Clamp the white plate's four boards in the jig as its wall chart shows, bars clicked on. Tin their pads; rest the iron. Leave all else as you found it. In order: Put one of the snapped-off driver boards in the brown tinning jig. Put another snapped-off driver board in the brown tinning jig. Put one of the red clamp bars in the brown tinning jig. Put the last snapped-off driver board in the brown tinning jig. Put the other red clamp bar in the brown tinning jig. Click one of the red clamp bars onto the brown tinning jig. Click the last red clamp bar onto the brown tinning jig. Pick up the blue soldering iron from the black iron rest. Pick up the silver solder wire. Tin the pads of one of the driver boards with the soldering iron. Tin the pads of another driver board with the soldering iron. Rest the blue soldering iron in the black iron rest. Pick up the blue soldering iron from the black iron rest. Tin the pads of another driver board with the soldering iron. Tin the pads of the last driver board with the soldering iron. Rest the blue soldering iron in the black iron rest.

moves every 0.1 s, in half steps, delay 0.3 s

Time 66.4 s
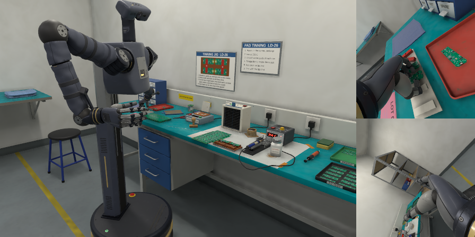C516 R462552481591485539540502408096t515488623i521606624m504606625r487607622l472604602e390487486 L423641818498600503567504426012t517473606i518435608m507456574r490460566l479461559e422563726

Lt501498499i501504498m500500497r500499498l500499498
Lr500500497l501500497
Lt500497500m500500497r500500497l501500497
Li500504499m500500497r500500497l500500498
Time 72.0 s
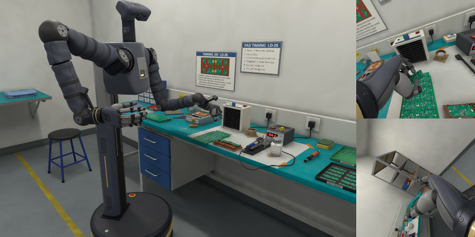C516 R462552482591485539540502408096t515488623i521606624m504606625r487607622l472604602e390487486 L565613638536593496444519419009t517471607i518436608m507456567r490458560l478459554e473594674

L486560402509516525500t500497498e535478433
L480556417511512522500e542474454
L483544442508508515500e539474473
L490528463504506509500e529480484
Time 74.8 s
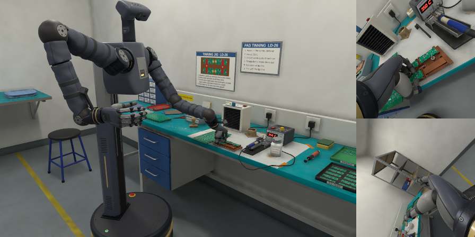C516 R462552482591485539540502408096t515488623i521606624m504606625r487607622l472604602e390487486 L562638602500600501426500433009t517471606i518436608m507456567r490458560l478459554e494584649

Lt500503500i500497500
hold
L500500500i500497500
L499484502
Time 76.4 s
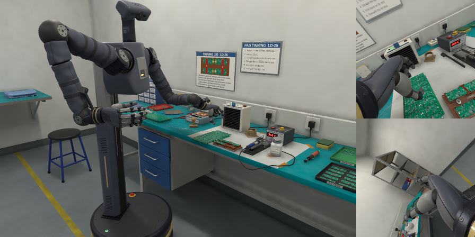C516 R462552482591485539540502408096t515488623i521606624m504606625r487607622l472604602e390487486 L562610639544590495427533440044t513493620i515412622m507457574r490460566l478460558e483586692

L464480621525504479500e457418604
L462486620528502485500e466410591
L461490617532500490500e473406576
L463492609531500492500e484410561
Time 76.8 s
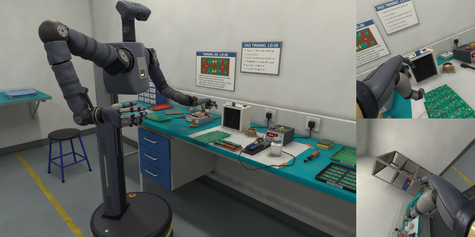C516 R462552482591485539540502408096t515488623i521606624m504606625r487607622l472604602e390487486 L555603665563577503434556449045t515494621i515412622m507457574r490460566l479461560e472574719

L468492596528498494500
L476494571522498498500
L484496548514498498500
L491500525507500499500
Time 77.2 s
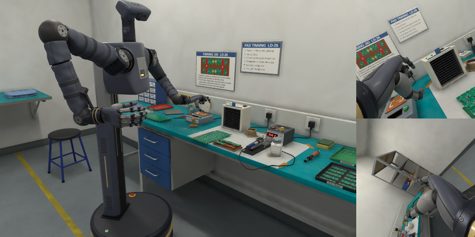C516 R462552482591485539540502408096t515488623i521606624m504606625r487607622l472604602e390487486 L547601690569570518439570464045t515494620i515412622m507457574r490460566l479461560e466554736

L498500508504500500500
hold
hold
B500500499
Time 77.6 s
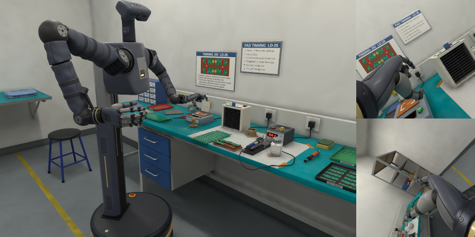C516 R462552482591485539540502408096t515488623i521606624m504606625r487607622l472604602e390487486 L544600699570567524439574470045t515494620i515412622m507457574r490460566l479461560e465544741

B500500492
B500500479
R498500499 L501500498 B500500464
B500500450
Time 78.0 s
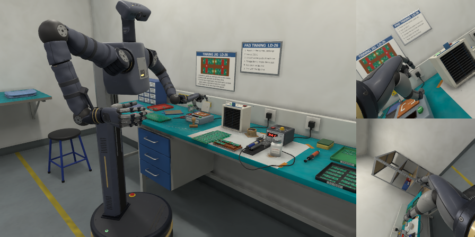C516 R461552482591485539540502408096t515488623i521606624m504606625r487607622l472604602e390487486 L545600698570567525439574471045t515494620i515412622m507457574r490460566l479461560e465544741

R496500498 B500500439
L501500498 B500500432
L501500498 B500500427
B500500426
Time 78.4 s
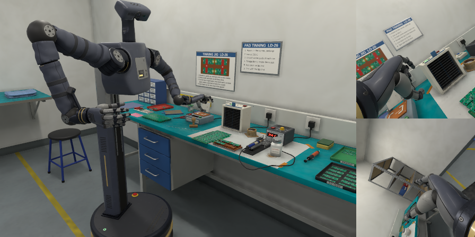C516 R446552478595485528529502404096t515488623i521606624m504606625r487607622l472604602e378487490 L554600683572567517436574478045t515494620i515412622m507457574r490460566l479461560e477545736

B500500427
B500500433
B500500441
B500500453
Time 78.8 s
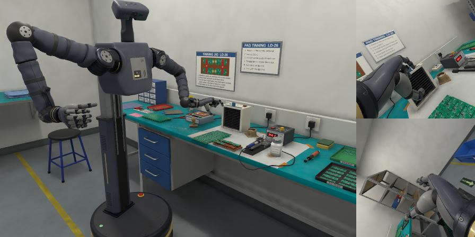C516 R416552476599485507508502400096t515488623i521606624m504606625r487607622l472604602e353487502 L566600653574567501433574492045t515494620i515412622m507457574r490460566l479461560e502545721

B500500466
L501500503 B500500481
R503500499 B499500496
R504500500 L500500504 B494500510
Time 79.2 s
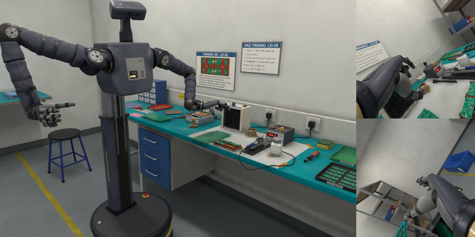C516 R393552479599485491491502400096t515488623i521606624m504606625r487607622l472604602e334487516 L570600629573567489433574503045t515494620i515412622m507457574r490460566l479461560e519545705

B486500524
B478499537
R497498505 L495498506 B471499548
R498498504 B465498557
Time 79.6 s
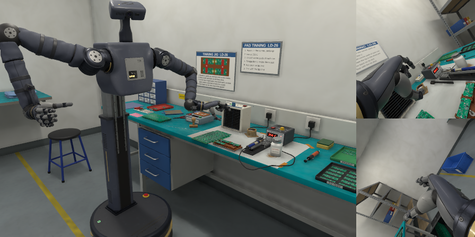C516 R392552479599486491491502400096t515488623i521606624m504606625r487607622l472604602e331487519 L569600630573567489433574503045t515494620i515412622m507457574r490460566l479461560e521545704

B459498565
L499500502 B455497572
B452497576
L497498501498498499500 B451496579
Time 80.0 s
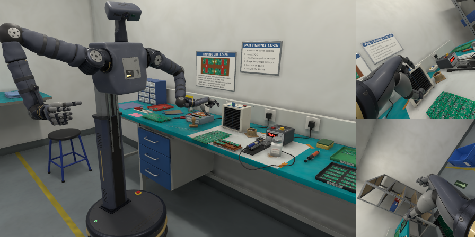C516 R402552485599485506506502400096t515488623i521606624m504606625r487607622l472604602e335487515 L555600660574567500433574493045t515494620i515412622m507457574r490460566l479461560e499544723

R500500500 B451496579
B452496577
B454497571
B457497566
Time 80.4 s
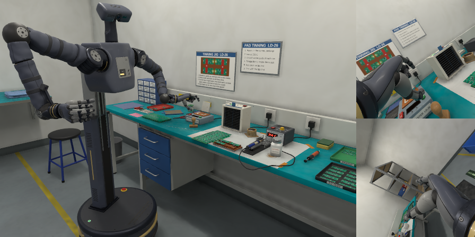C516 R415552497595485528528502404096t515488623i521606624m504606625r487607622l472604602e343487510 L524600702572567516437574477045t515494620i515412622m507457574r490460566l479461560e457544750

R499500497 B462498559
B468498550
R501502498 B475499538
B483499527
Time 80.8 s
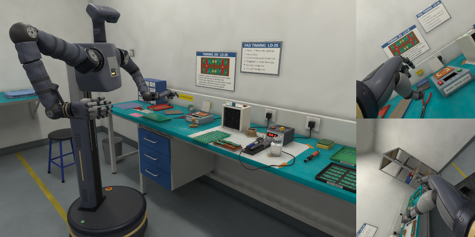C516 R425552509587485547548502412096t515488623i521606624m504606625r487607622l472604602e352487508 L488600733568567531443574465045t515494620i515412622m507457574r490460566l479461560e411544766

R502502496 L505500498 B491499514
R502500496 L506502497
hold
hold
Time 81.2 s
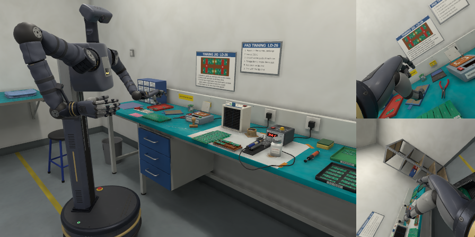C516 R428552516582485556557502418096t515488623i521606624m504606625r487607622l472604602e356487507 L468600745564567538447574459045t515494620i515412622m507457574r490460566l479461560e384544771

R499500502 L500500500502502501500
L497498501
L497498501500500500500
L500500500
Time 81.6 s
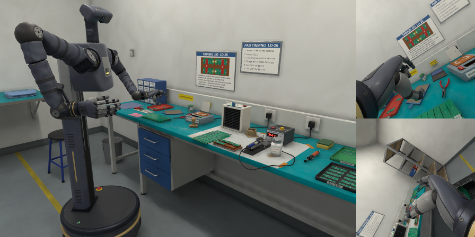C516 R428552516582485556557502418096t515488623i521606624m504606625r487607622l472604602e357487507 L468600745564567538447574459045t515494620i515412622m507457574r490460566l479461560e382545771

hold
hold
hold
hold
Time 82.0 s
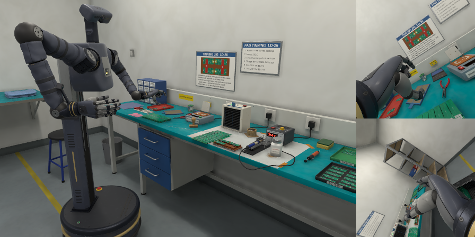C516 R428552516582485556557502418096t515488623i521606624m504606625r487607622l472604602e357487507 L468600745564567538447574459045t515494620i515412622m507457574r490460566l479461560e382545771

Le486508497
Le469520490
Le457528487
Le451532481
